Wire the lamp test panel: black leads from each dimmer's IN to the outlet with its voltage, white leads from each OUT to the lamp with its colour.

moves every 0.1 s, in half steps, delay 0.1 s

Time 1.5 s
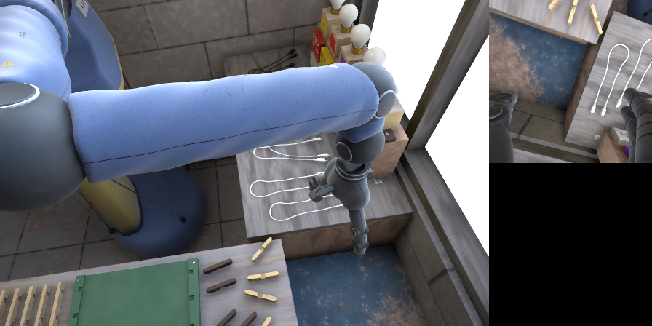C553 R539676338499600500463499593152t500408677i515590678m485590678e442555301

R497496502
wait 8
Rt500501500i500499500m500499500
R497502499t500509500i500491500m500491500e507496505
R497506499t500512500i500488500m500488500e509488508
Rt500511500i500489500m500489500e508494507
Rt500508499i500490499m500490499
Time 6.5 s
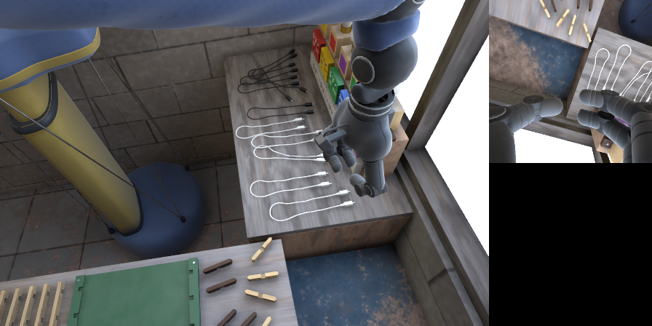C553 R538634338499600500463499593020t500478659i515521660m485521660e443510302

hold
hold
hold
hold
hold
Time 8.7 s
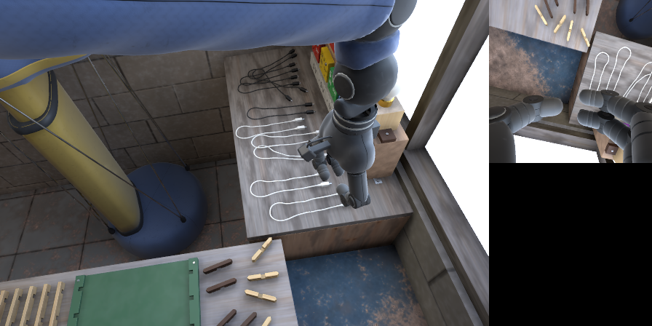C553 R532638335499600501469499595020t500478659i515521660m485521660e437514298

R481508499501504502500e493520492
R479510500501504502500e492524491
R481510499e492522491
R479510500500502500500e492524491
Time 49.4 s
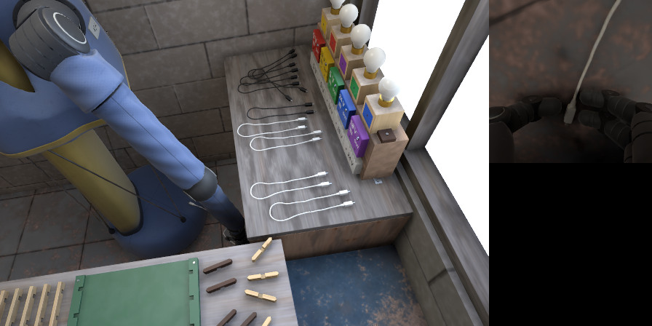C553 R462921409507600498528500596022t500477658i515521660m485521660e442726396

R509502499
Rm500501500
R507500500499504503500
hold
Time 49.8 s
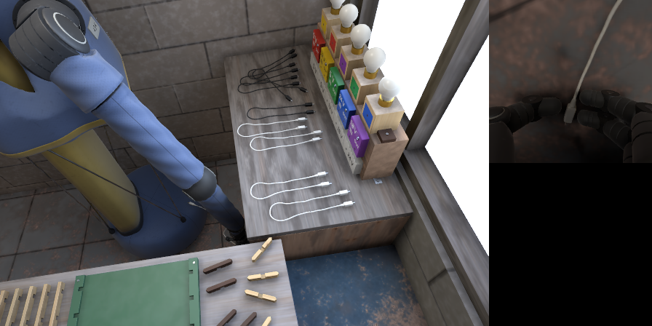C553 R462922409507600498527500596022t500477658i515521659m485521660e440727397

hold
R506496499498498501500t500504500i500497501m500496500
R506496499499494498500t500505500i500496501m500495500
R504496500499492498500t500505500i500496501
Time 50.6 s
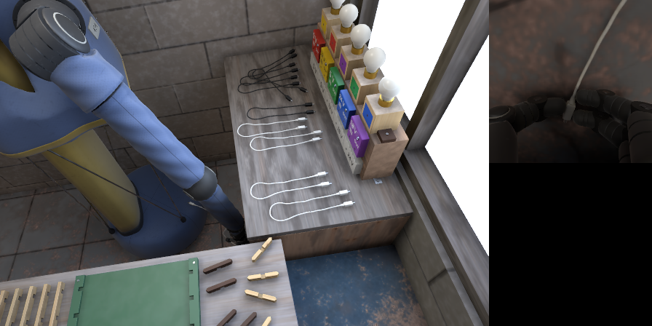C553 R463921409509600499520500598009t500483659i515515660m485513660e441727397

Rt500499500i500495500m500501500
Ri500495500
Ri500495500
R499498498i500495500
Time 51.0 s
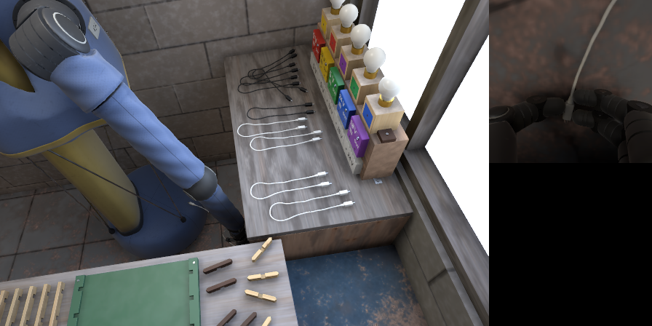C553 R463921409509600499520500598009t500482659i515512660m485514660e441727397

Rt500501500i500499500
Rt500508496i500495497m500494497
Rt500515492i500490494m500488494
Rt500519488i500486491m500484491
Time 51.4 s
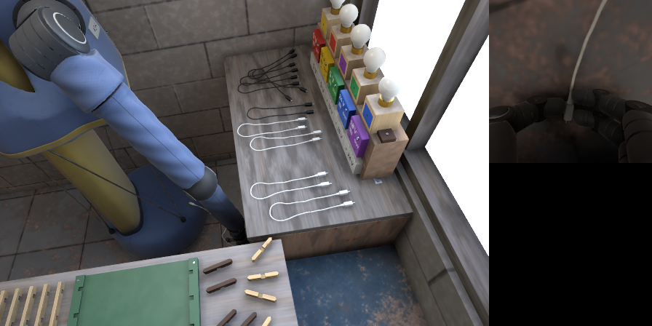C553 R463921409508600499520500598005t500484658i515510660m485513660e441727397

Rm500485492
Ri500486492m500485492
Rt500518489
hold
Ri500486492
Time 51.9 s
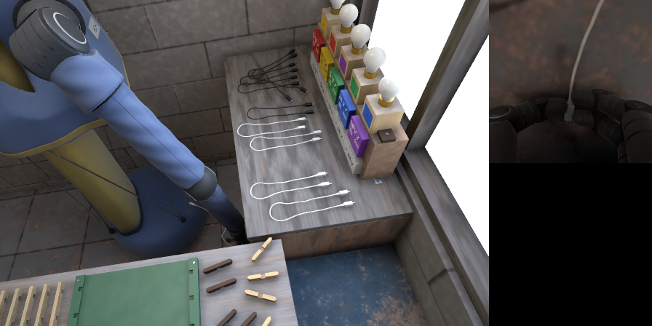C553 R463921409509600498520500598004t500485658i515510659m485513660e441727397

hold
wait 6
R494490501
R487482501
R478468501
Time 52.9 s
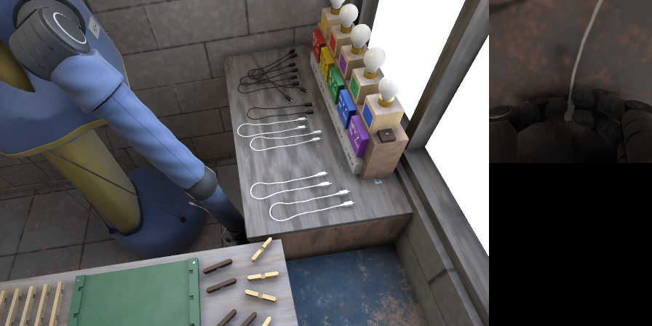C553 R462921409509600498520500598004t500485659i515510659m485513660e441727396

R466458506498498501500
R462452506e544462456
R456452507502496503500e537464460
R453452506502496503500e529468462
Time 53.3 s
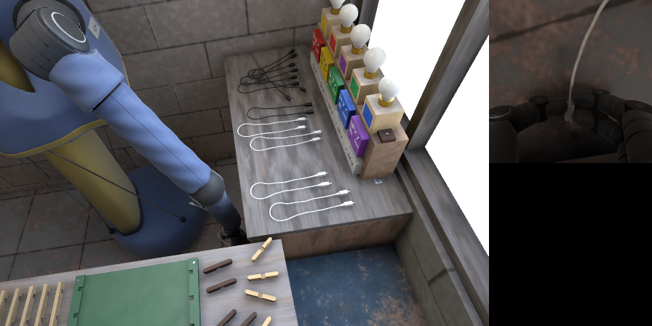C553 R455912410509600498519501598004t500485659i515509659m485513660e452717385

R450456506500496504500e515474457
R452458509500496504500e503482452
R457462509502496503500e502484460
R467472507501496502500e503488477
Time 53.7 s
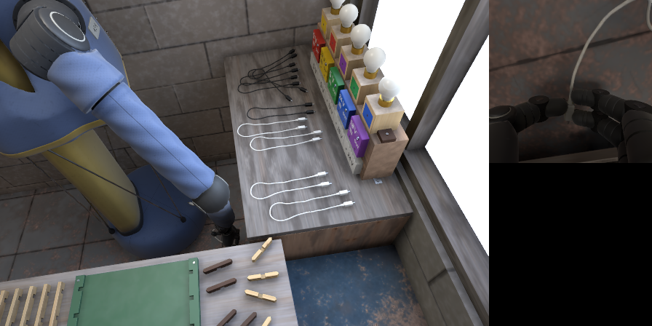C553 R444903412506600499516501599004t500485659i515509659m485513660e454712375

R480482505
R490490503
hold
hold
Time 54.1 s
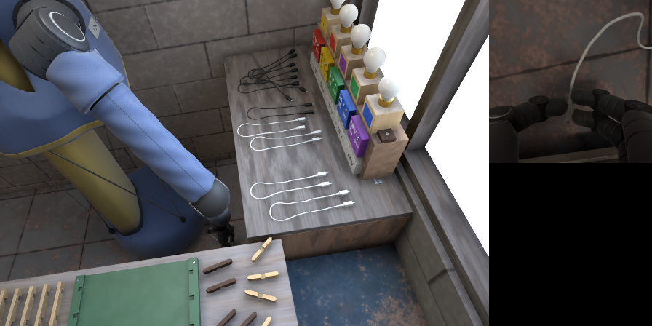C553 R441899413505600499514500599004t500485659i515509659m485513660e454711373

hold
hold
hold
hold
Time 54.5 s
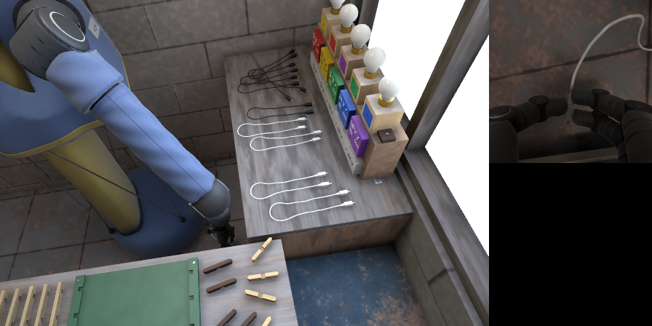C553 R441899413505600499514500599004t500485659i515509659m485513660e454711373

hold
hold
hold
hold
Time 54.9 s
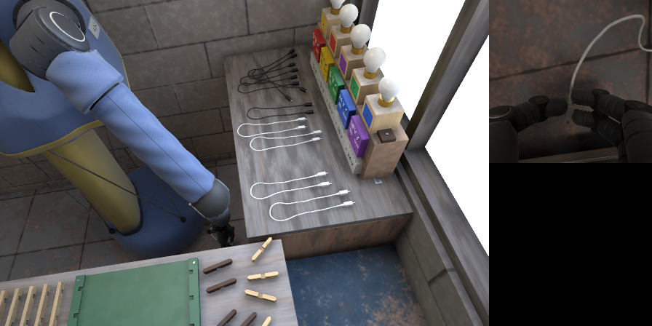C553 R441899413505600499514500599004t500485659i515509659m485513660e454711373

hold
R500496500
R500492500
R500484500e501488502
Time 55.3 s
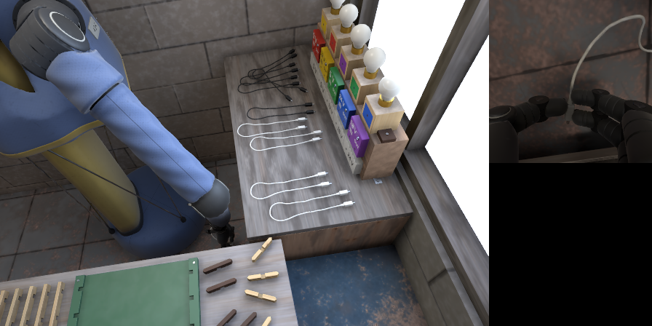C553 R441899413505600499514500599004t500485659i515509659m485513660e455711373

R500474500e498476504
R500464500e496466505
R500458500e498460501
R500448500e502454496
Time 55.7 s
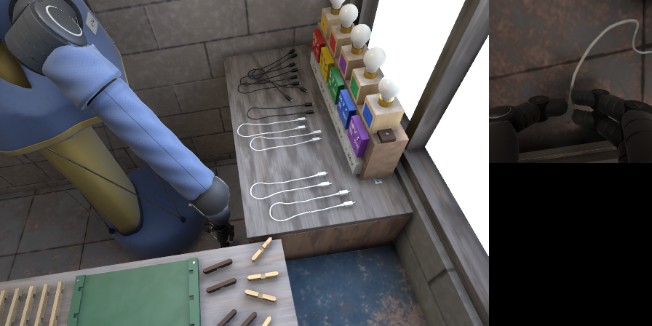C553 R441893413505600499514500599004t500485659i515509659m485513660e455704373

R500444500e505452493
R500450500e502454496
R497456499e498460501
R497458499e497460502
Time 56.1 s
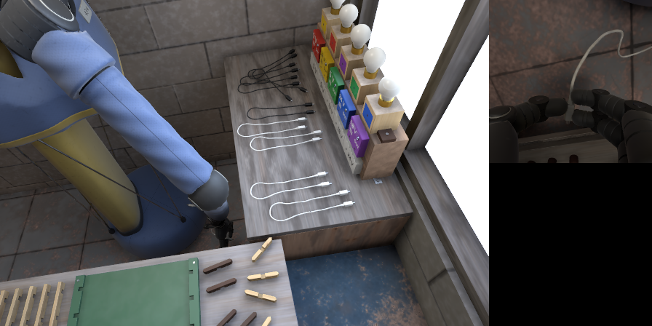C553 R441883413505600499514500599004t500485659i515509659m485513660e455694372

R500454500e498458501
R500456500e498458501
R498456501e498460501
R498456501e498460501
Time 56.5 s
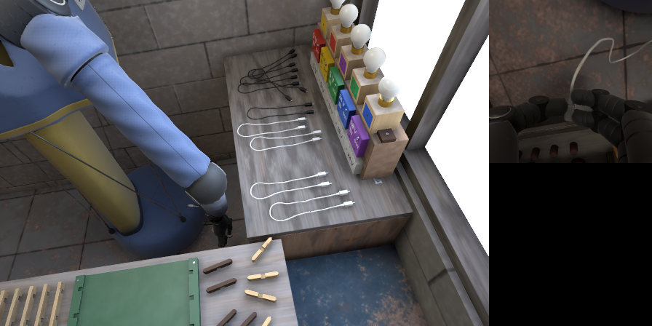C553 R441873413505600499514500599004t500485659i515509659m485513660e455685372

R500458500e499460503
R500456500e500460500
R498458501e500460500
R500460500e498462501
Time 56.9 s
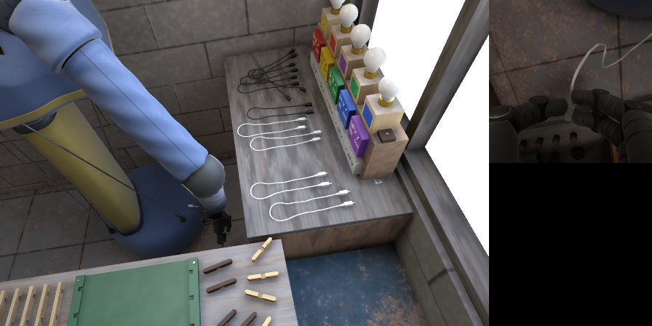C553 R441866413505600499514500599004t500485659i515509659m485513660e455678372

R500458500e498462501
R498458501e498460501
R500458500e498462501
R500460500e498462501
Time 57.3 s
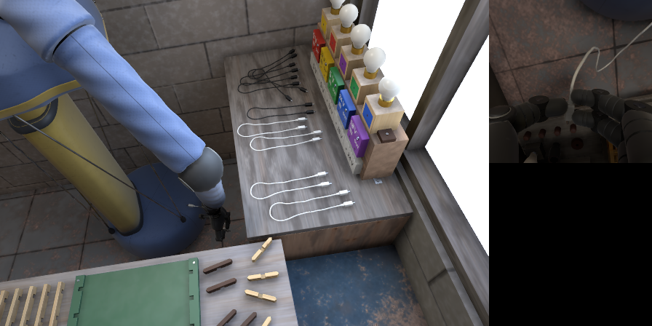C553 R441857413505600499514500599004t500485659i515509659m485513660e455669372

R499458498e500460500
R497458499e498460501
R498456501e498460501
R499458503e499462503
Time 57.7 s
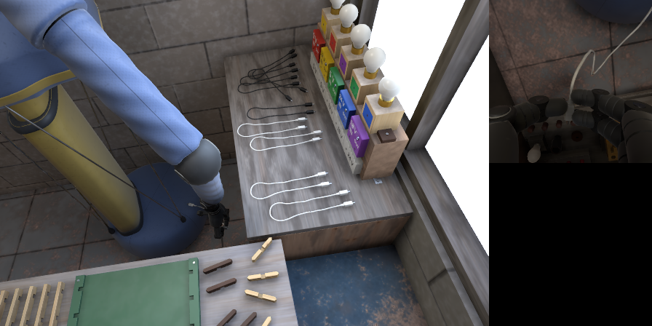C553 R441848413505600499514500599004t500485659i515509659m485513660e455659372

R500460500e499462503
R500466500e495466507
R498476501e493476508
R498486501e494488506
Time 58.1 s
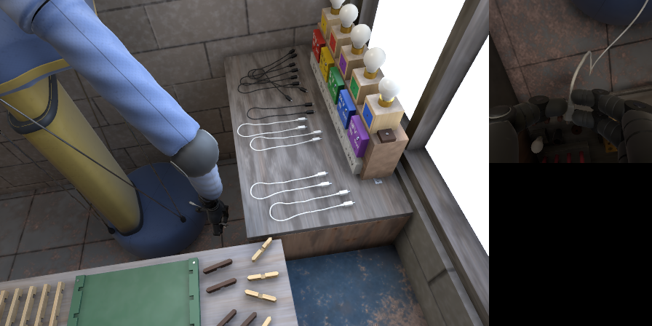C553 R441841413505600499514500599004t500485659i515509659m485513660e455653373

hold
hold
hold
hold
hold
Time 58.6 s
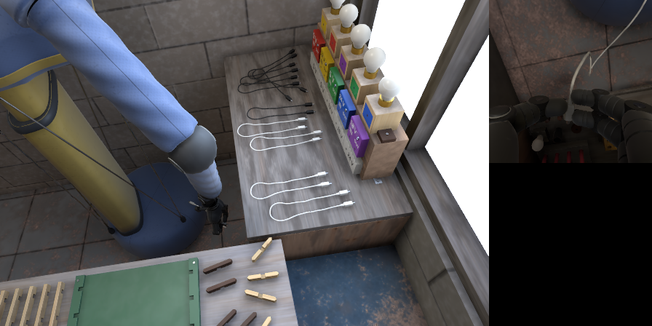C553 R441839413505600499514500599004t500485659i515509659m485513660e454651373

R498486501
R498472501501498502500
R500454500
R498438501499496503500
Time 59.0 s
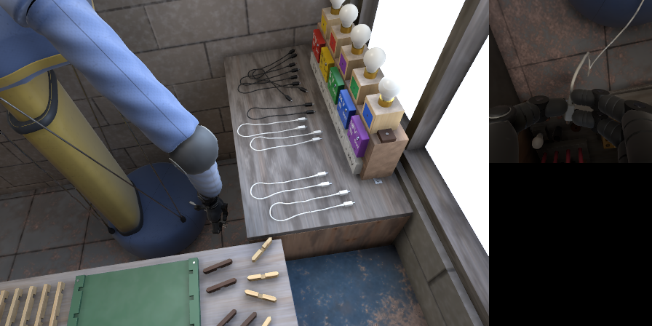C553 R441834413505600499514500599004t500485659i515509659m485513660e457647370

R497418502e539446459
R498402501501496502500e544436452
R498392501501494502500e540428445
R497390502499494503500e533428444
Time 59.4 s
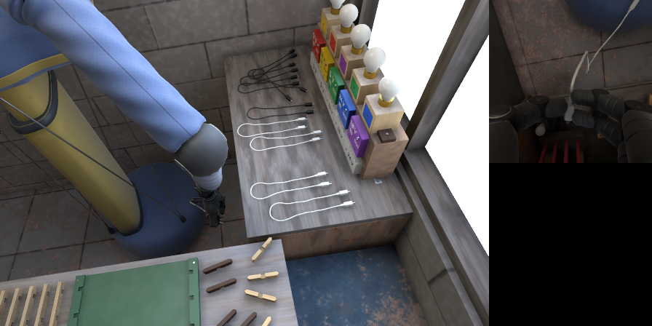C553 R440818413504600500511500599004t500485659i515509659m485513660e463638362

R497390502500494504500e529428446
R497388499500494504500e526426446
R501386497499494503500e522426446
R503386498499494503500e517426449
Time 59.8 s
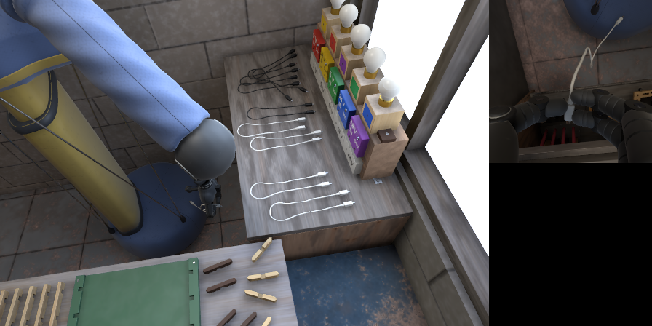C553 R440794413502600500506500600004t500485659i515509659m485513660e469622350

R503388498499494503500e512426449
R504388495499494503500e508426449
R508388493499494503500e505424449
R509388492501494502500e501424449
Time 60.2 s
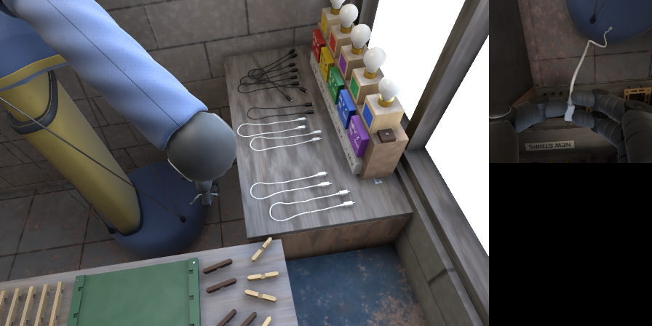C553 R442767412500600500501500600004t500485659i515509659m485513660e472602336

R510388490501494502500e496424449
R512390489498494501500e492426449
R515390487498494501500e487428452
R515390487498494501500e483426450
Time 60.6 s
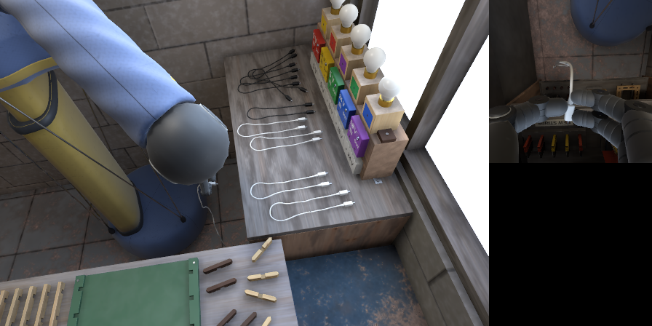C553 R444746410500600500497500600004t500485659i515509659m485513660e471590328

R517390486498494501500e478426450
R519390485498494501500e472430451
R522390485498496501500e469434453
R522390485498496501500e466434453
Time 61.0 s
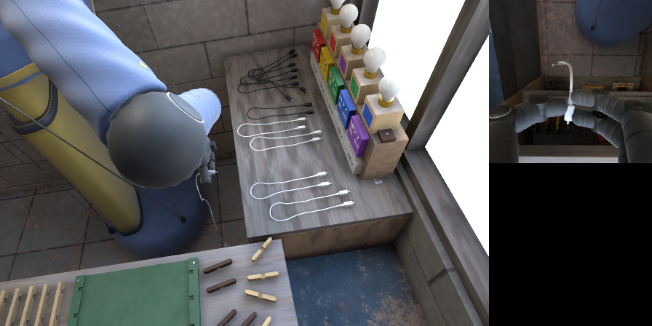C553 R448723406500600500492500600004t500485659i515509659m485513660e466575318

R523392484498496501500e462438455
R528392484498496501500e459442457
R530394485498496501500e458446459
R533394486
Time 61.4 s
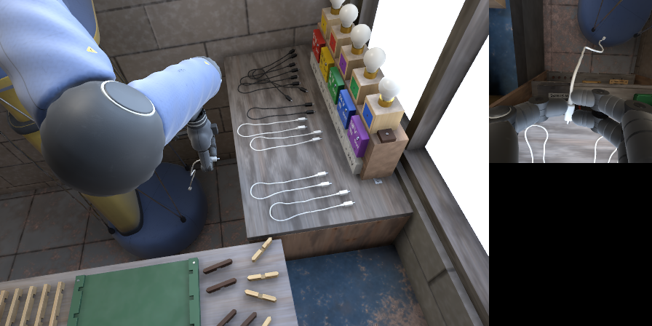C553 R455697402500600501489499599004t500485659i515509659m485513660e456559306

R534398487
R534402487498500501500
R532418488
R527434491
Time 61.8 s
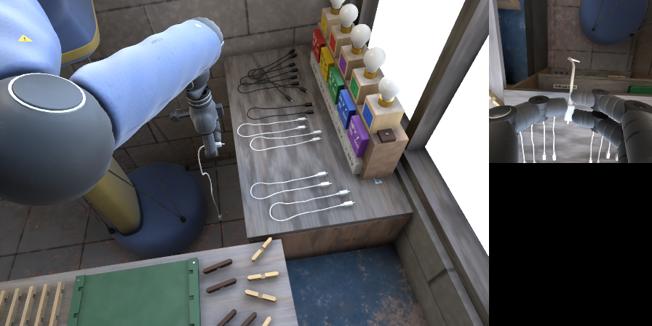C553 R461679399500600501488499599004t500485659i515509659m485513660e449553301

R520452495
R512468497
R504484500
hold
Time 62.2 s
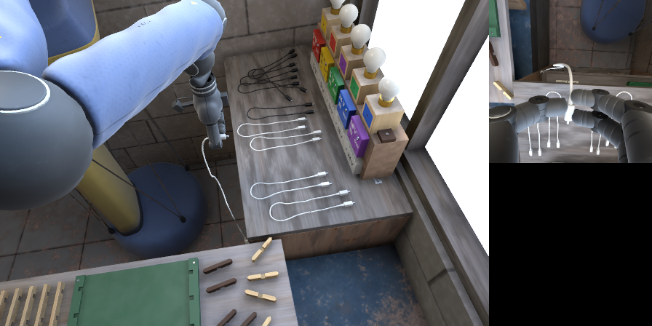C553 R466671398500600500488500599004t500485659i515509659m485513660e446550299

hold
hold
hold
hold
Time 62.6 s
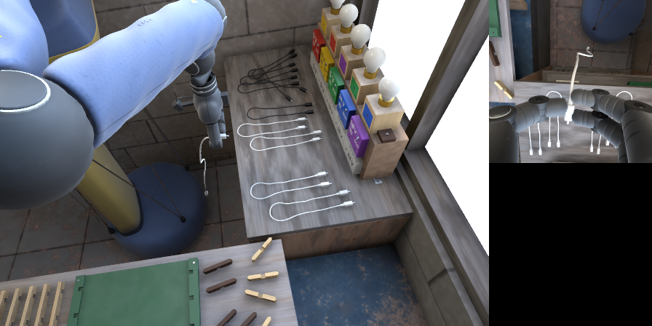C553 R466671398500600500488500599004t500485659i515509659m485513660e446550299

R496498505
hold
hold
hold
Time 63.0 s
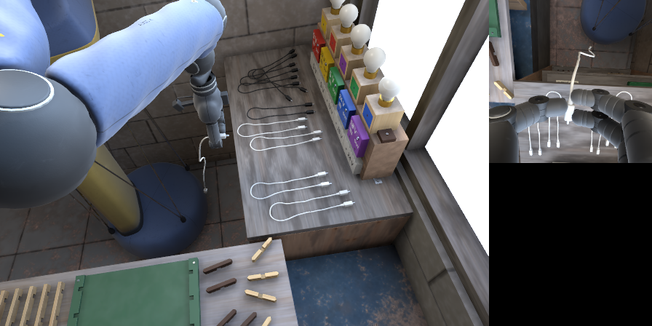C553 R465671398500600500488500599004t500485659i515509659m485513660e446550299

hold
hold
hold
hold
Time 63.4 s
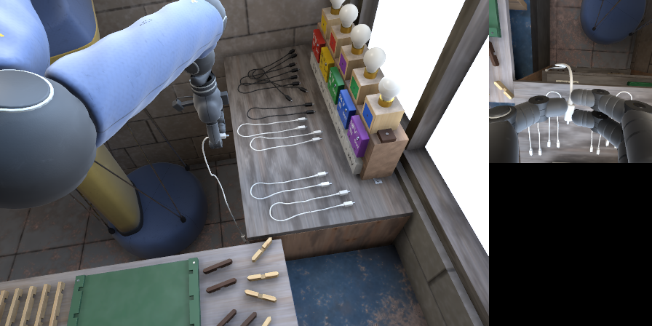C553 R465671398500600500488500599004t500485659i515509659m485513660e446550299

hold
hold
hold
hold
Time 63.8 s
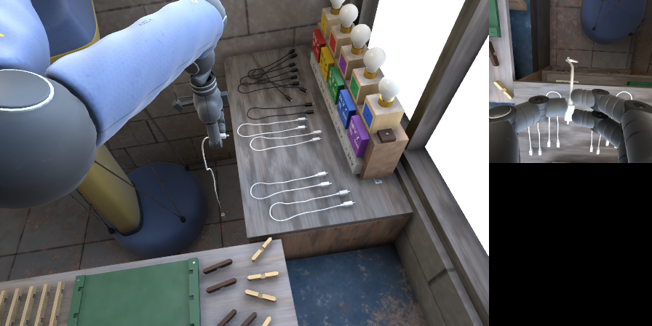C553 R465671398500600500488500599004t500485659i515509659m485513660e446550299

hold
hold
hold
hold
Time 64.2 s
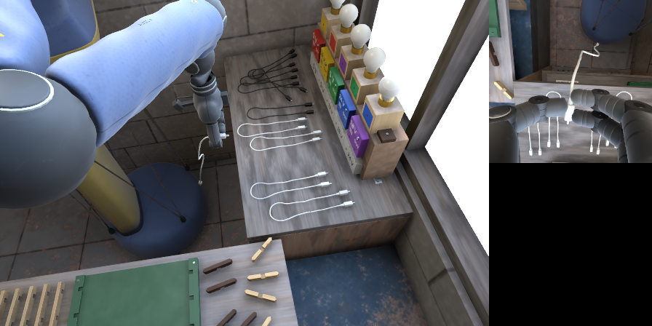C553 R465671398500600500488500599004t500485659i515509659m485513660e446550299

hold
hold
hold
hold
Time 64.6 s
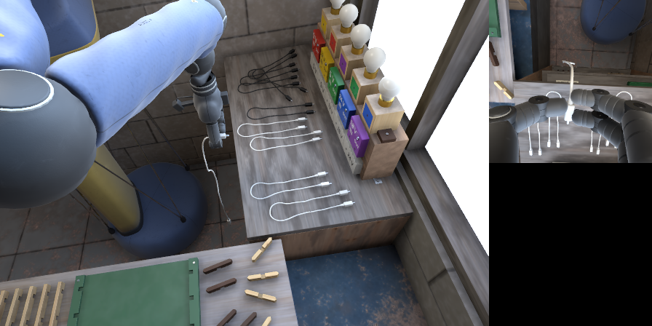C553 R465671398500600500488500599004t500485659i515509659m485513660e446550299

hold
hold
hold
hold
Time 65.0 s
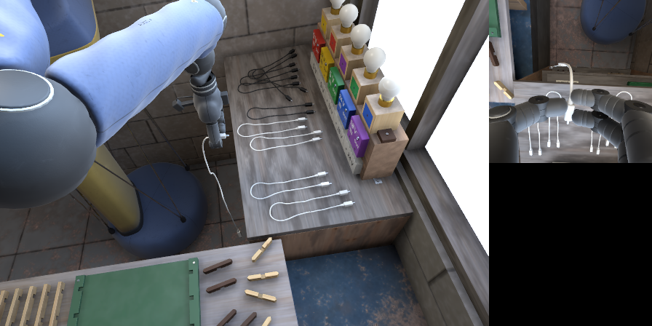C553 R465671398500600500488500599004t500485659i515509659m485513660e446550299

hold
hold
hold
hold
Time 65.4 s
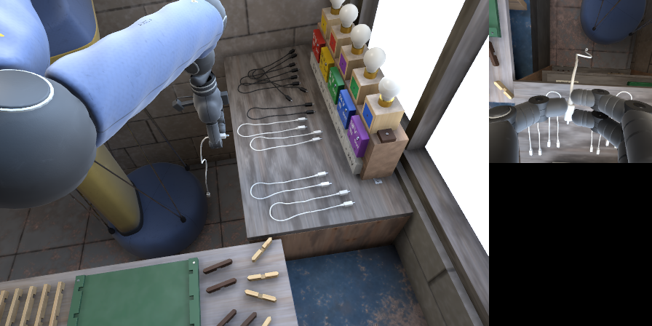C553 R465671398500600500488500599004t500485659i515509659m485513660e446550299

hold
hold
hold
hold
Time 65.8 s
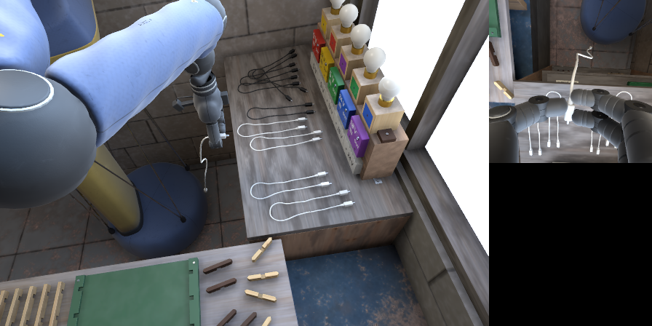C553 R465671398500600500488500599004t500485659i515509659m485513660e446550299

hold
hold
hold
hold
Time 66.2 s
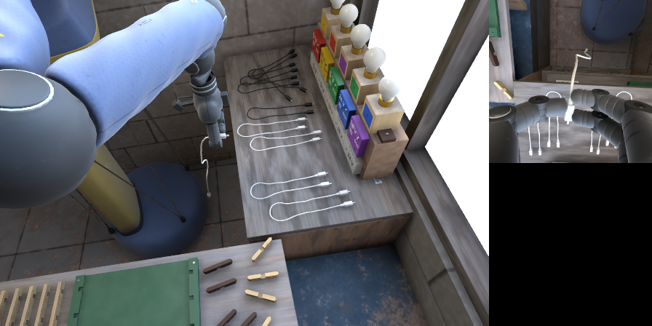C553 R465671398500600500488500599004t500485659i515509659m485513660e446550299

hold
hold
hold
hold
